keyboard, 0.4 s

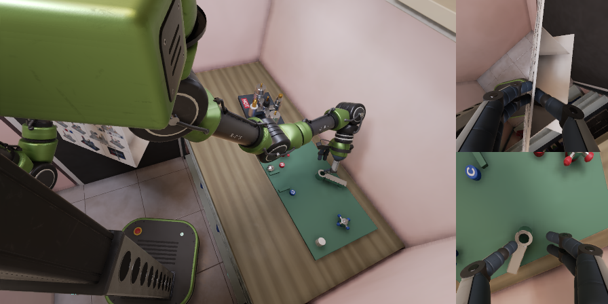R 459 736 463, -1 100 0, 1 0 100, 46, tips 0 -32 146, 12 31 146, -12 31 147. L -516 599 605, -29 96 -2, 37 13 92, 0, tips 0 7 144, 12 -6 146, -12 -7 146. Base. Camera 1671, 7 82 56, 100 -8 0

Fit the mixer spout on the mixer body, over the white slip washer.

R> d3 f13 s8 e2
